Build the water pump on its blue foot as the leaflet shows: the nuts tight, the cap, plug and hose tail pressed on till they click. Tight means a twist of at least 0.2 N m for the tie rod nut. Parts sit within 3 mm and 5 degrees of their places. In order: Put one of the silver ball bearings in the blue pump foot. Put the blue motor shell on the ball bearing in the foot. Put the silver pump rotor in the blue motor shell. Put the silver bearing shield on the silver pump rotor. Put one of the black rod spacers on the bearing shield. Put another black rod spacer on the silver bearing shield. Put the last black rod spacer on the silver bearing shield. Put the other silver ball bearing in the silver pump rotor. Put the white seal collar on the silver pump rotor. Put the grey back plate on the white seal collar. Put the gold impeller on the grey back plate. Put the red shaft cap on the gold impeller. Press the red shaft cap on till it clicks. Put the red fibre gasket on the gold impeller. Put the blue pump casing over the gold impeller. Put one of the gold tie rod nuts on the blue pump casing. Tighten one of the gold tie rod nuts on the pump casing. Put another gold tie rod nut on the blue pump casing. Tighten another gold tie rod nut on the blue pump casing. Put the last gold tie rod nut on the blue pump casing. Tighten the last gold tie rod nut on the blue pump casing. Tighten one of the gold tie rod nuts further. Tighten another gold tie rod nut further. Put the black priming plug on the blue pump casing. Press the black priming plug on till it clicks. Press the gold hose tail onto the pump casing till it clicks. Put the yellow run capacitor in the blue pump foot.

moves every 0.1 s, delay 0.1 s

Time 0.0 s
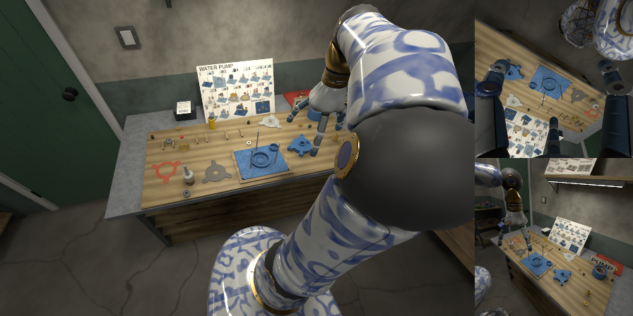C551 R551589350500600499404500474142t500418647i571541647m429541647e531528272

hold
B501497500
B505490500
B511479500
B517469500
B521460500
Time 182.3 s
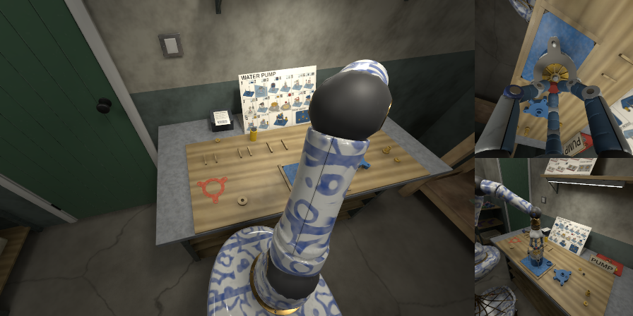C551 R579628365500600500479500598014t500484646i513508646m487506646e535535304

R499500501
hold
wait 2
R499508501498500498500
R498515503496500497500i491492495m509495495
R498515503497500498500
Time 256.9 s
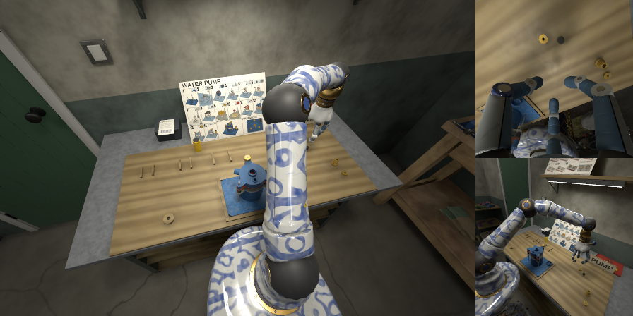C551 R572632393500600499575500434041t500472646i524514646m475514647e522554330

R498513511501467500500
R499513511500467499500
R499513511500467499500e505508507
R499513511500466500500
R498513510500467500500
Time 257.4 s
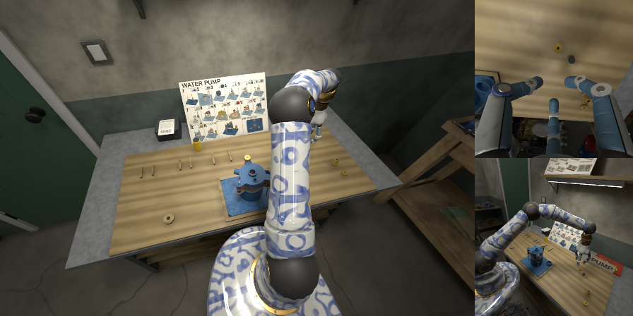C551 R572639399500600500600500491041t500472646i524514646m475514647e526558333

R499513510500467500500
R498513510500467500500
R499513510500467500500
R499514510500467500500
R499514510500467500500
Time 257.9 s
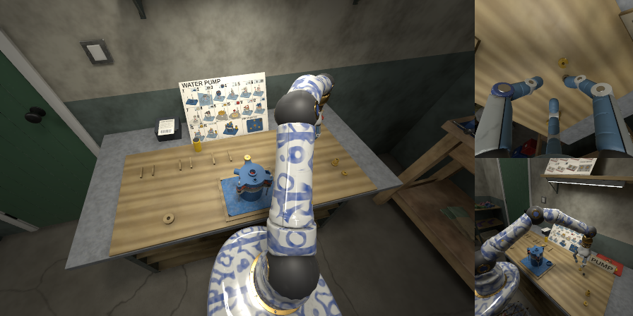C551 R571646404500600499586500551041t500472646i524514646m475514647e530562337

R499514509500467500500
R499514509501467500500
R499514509501468500500
R498515509500468500500
R499517508500473499500
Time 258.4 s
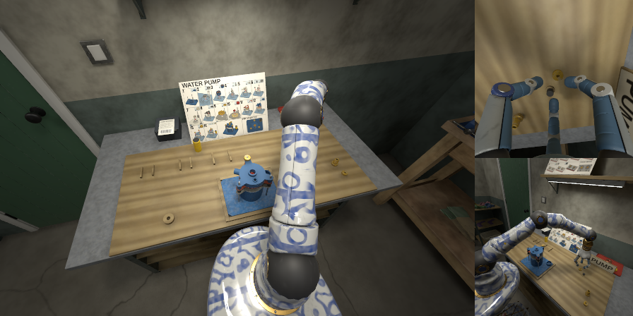C551 R570654409500600500540500592041t500472646i524514646m475514647e535567339

R499517506500480499500
R499511503500489500500
hold
hold
hold
R503507499
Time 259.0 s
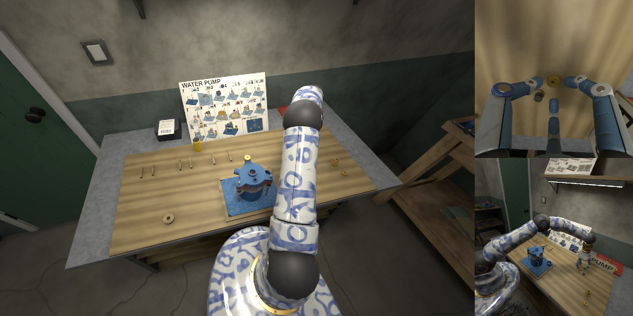C551 R570660412500600500516500599041t500472646i524514646m475514647e537571342

R504514499501500500500
R503516499
R501514499
R500509500
hold
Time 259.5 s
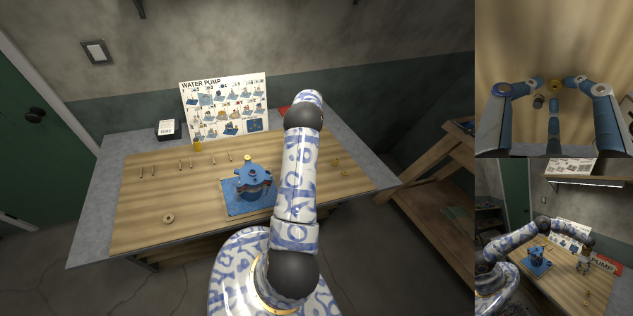C551 R571666411500600500516500599041t500472646i524514646m475514647e538573343

hold
hold
Rt500504500i496498500m504498500
hold
Ri496498500m504497500
Rt500504500i496498500m504497500
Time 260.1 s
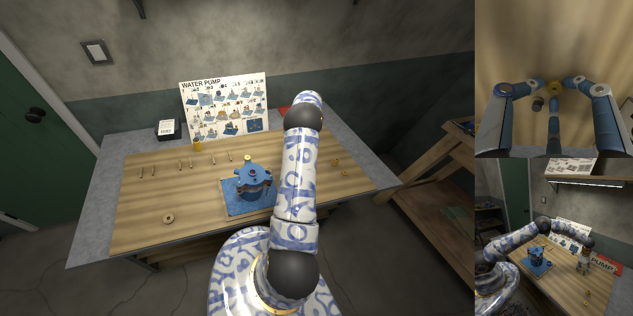C551 R571667411500600501516499599035t500474646i522513646m477513647e538573343

Ri496498500m504497500
Rt500504500i496497500m505498500
Rt500504501i496497500m505498500
Ri496497500m505498500
Rt500499500i501500500m505497500
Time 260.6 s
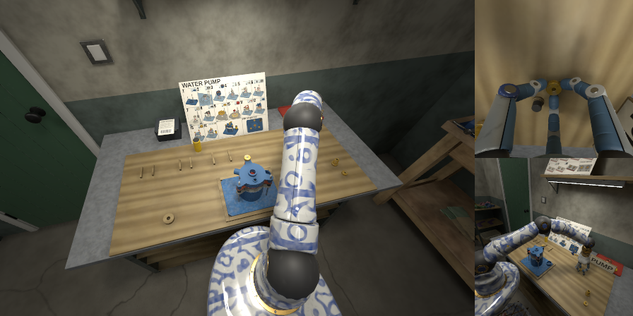C551 R571667411500600501516499599024t500479646i517510647m483510647e538573343

Rm502498500
Rt500507497i493496496m506496496
Rt500513496i487493494m509494494
R499493499500498500500t500511496i488493495m508495495
R497479497500494500500t500511496i488492494m509494495
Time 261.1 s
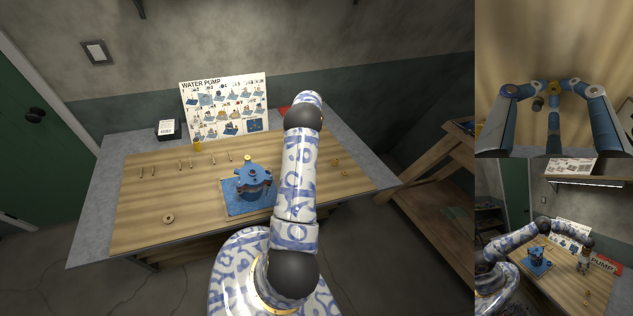C551 R571667411500600501516499599020t500480647i516510646m487508646e538573343

R491468490500487500500e490476488
R481462480500477500500i489491494e485464479
R473463472499472499500t500511495i488490493m510494494e485458471
R469466468499470499500t500512494i487489492m512493493e486458466
R467469466499469500500t500513493i485488491m513492492e486461463
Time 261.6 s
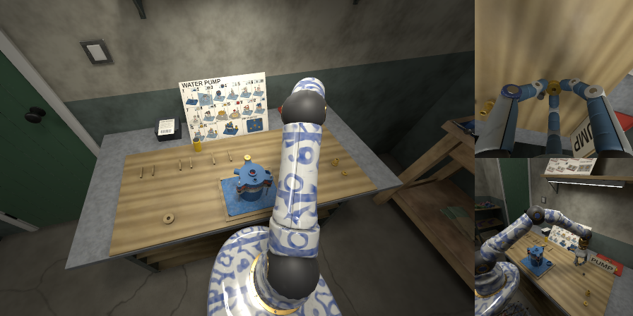C551 R563651404500600501485499599019t500481647i516510646m487508646e533558334

R466472465499469500500t500514493m513491492
R465474464499469500500t500514494i484488491
R465475463499469500500
R464477463499469500500
R463478463498470500500
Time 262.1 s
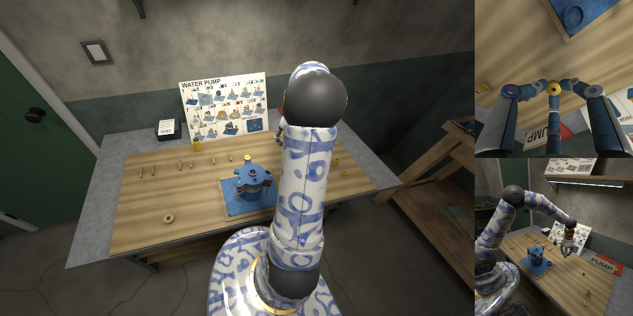C551 R545636385500600502433499574019t500481647i516509646m487508645e527539312

R463479462498469500500
R464480463499469500500
R463481463499470500500
R462482462499470500500
R462484461499469500500
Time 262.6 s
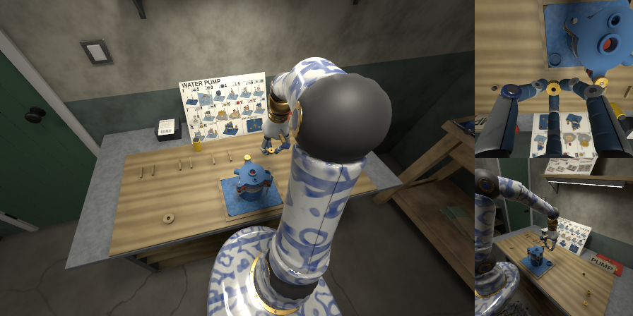C551 R525625364500600501403500526019t500481647i516509646m487507645e525530289

R461485461499469500500i485487491m513492493
R461488461499469500500
R461492461499469500500
R465500465499475501500
R473510473499486501500
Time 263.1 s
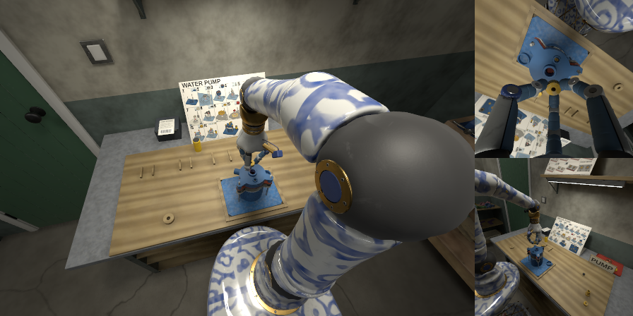C551 R505618343500600501405501469019t500481647i516509646m488508645e526527269

R483512483499494501500m511491493
R492507493
Rt500513494i487489492m509493495
R500500500499500500500t500511496i489490494m506495497
hold
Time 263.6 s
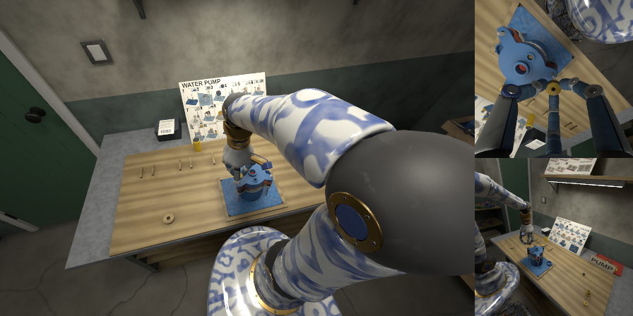C551 R497622335499600500410500456019t500481647i516509646m488507645e526527265

Rt500511495
R501503500499500498500m507494496
R501510500498500494500
R501514500498500493500
R500512500
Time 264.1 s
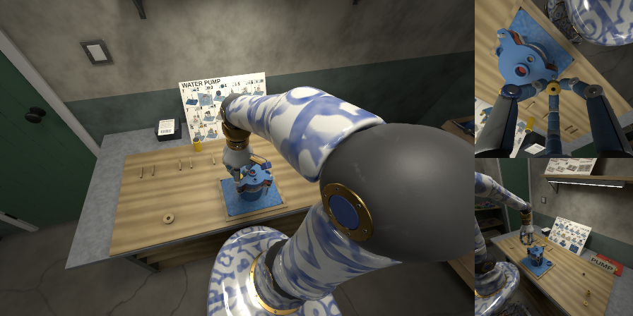C551 R497624335503600498410502456019t500480647i516509647m487507646e525527268

R500509500
R500507500
R500508500
R501509500
R501507500t500512494i489490493m506494496
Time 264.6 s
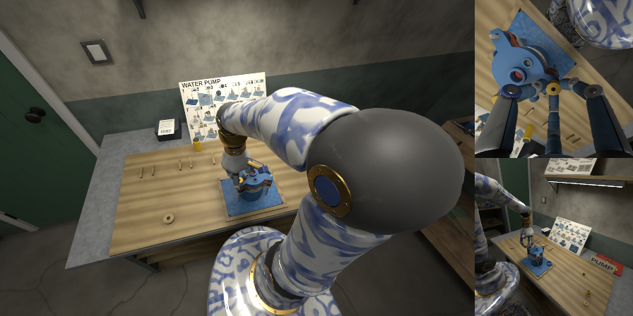C551 R498630335507600497410505456019t500480647i516509647m487507646e524527272

R500503500
Rt500513494i487488492m508493496
Rt500514494i486488492m509492495
Rt500515493i485487490m511491494
R501501501500513500500
R501501501500536500500
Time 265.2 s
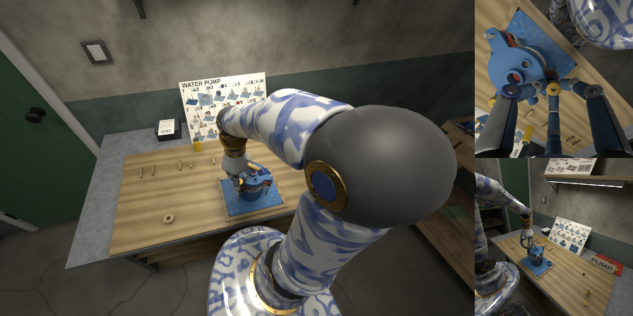C551 R498631335507600497410505456019t500481646i516509646m487507646e524528273

R502501502500552501500
R502501501499558501500
R502501501499559501500
R502501500499559500500
R502500500500559500500
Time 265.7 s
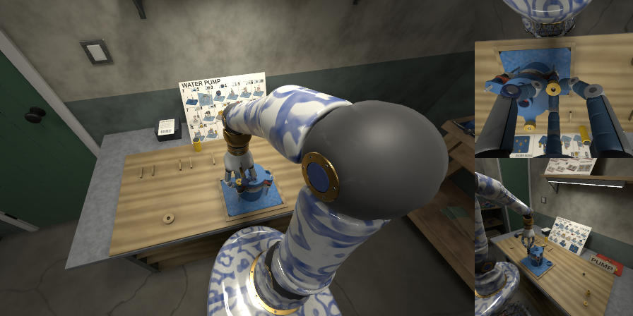C551 R498631335502600493409504541019t500481647i517508646m488507646e523528274

R502501499500559501500
R502501499500559501500
R501500499499559501500
R501500499499558501500
R500501498500558501500
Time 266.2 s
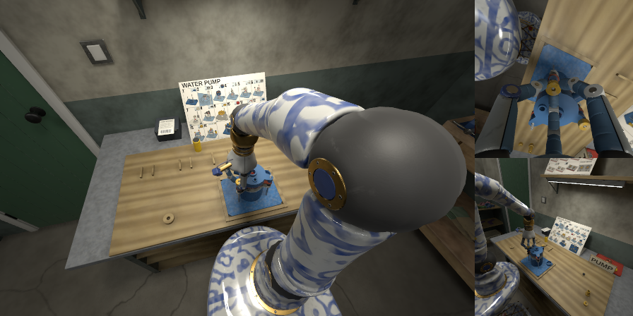C551 R499631335495600495495505600019t500481647i516508646m488507646e524527271

R499501498500558500500m509491494
R499500499500558500500
R499500499500558501500
R499501499500558501500
R498501499500557501500
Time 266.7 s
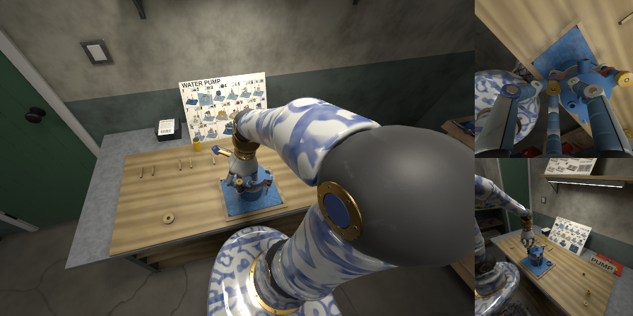C551 R499631334493600502586505550019t500481647i516508646m487507646e525527266

R498500499500558501500
R498500500500558500500
R497501501500558500500
R498501501500545501500
R499500501500522500500
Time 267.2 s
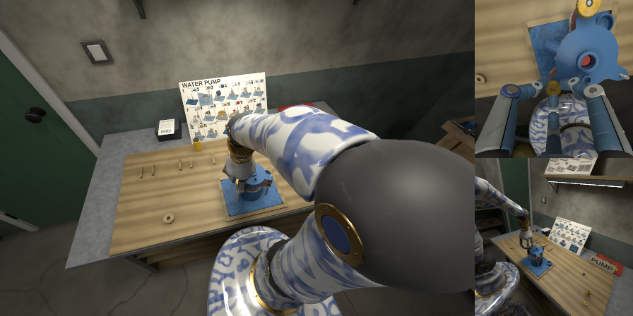C551 R499631334499600507585505447019t500481646i516508646m487507646e523528263

hold
hold
hold
Rt500508497i492493496m505496498
R500501501500498500500t500501500i499500500m501500500
R500501501500496500500t500499500i501500500m499500500
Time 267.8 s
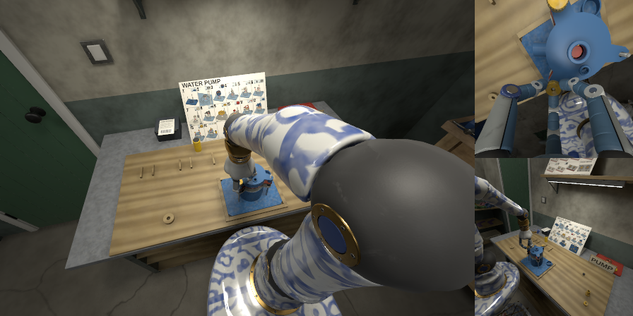C551 R498631334500600507573504432019t500480647i516509646m487507646e523528264

R500500501500491500500t500498500i502500500m499500500
R499499502496473499500t500498499i502500499m498501499
R499498502493455498500t500497500i502501500
R500498502495447498500t500498500i502500500m498501500
R500499500498445499500t500499500i501500500m499501500
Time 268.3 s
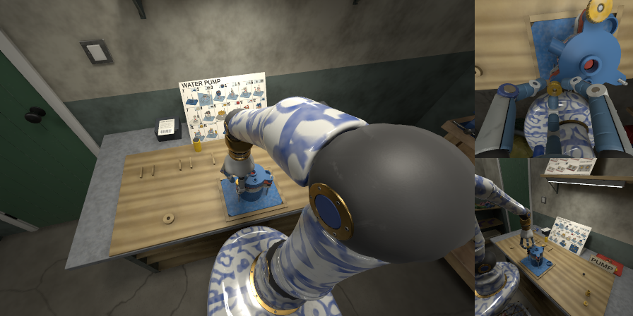C551 R498631334500600500597500474026t500477647i519511646m483509646e523527267

R501499499500444500500
R501500500500445500500m499501500
R501500500500445500500m498502500
R501500501500445499500i500501500
R501500501500445499500m498502500
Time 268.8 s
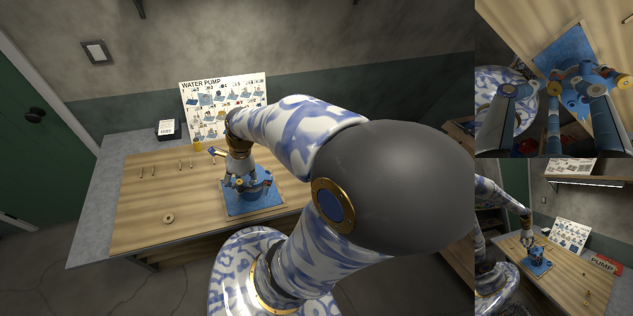C551 R498631334500600500571500570028t500477646i520510646m481510646e524527268

R501500500500444500500
R501500501500445500500i501501500
R501500501500445499500
R500500501500445499500
R500500501500444500500
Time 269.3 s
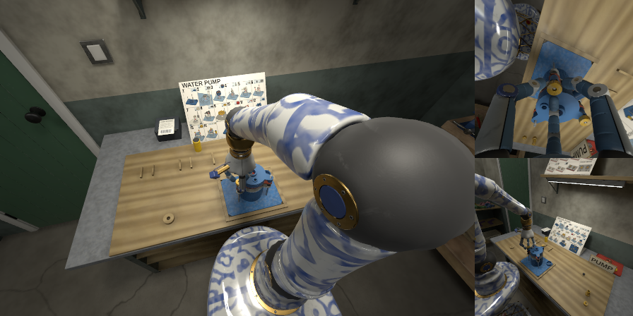C551 R499631334501600500476500597030t500477646i520512646m480512646e525527269

R500499501500445500500
R500499501501445500500
R499500501501445499500
R499500501500445499500
R499500501500445499500
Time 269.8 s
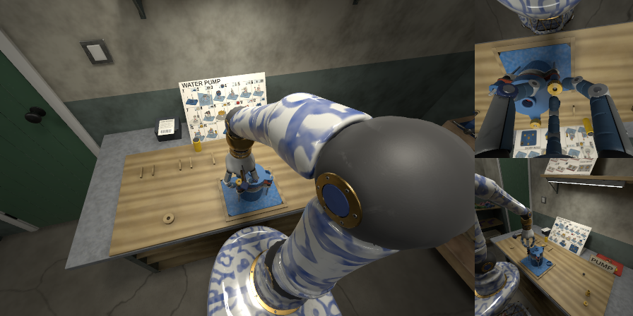C551 R499631335500600500404500529031t500477646i521512646m480512646e525527269

R499500500500445500500
R499500499500445500500
R499500500500445499500
R499500500501444499500
R499499499501444500500
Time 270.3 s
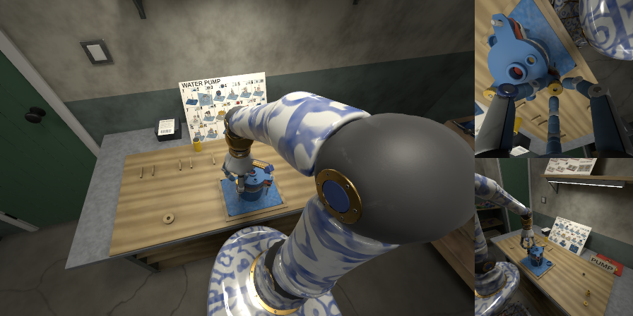C551 R498631335500600500426500432031t500477646i521512646m480512646e525527270

R499499499500445500500
R500500499500449499500
R500500500500467500500
hold
R500500500500498500500
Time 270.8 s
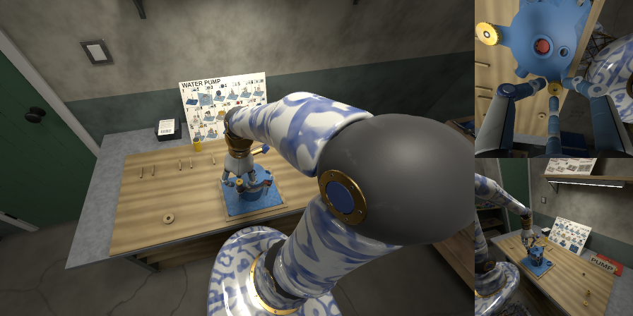C551 R498631335500600500498500400031t500477646i521512646m480512646e526527270

hold
Rt500502500i498499500m501499500
Rt500505500i496498500m503498500
hold
Rt500505500i501500500m503498500
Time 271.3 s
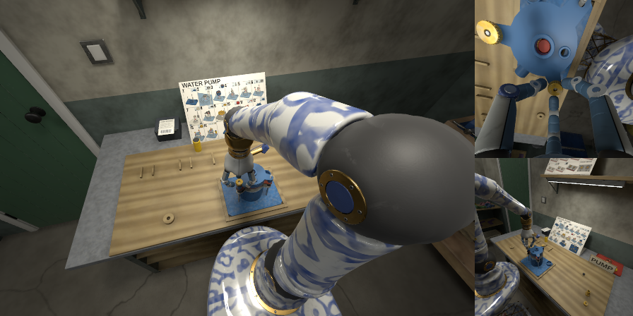C551 R498631335500600500498500400026t500480646i519511647m481511646e526527270

Rt500505500i501500500m503498501
Rm503498501
Rt500499500m504498500
Rm503499500
Rt500506498i494496498m506497497
Rt500510496i489494495m510494494
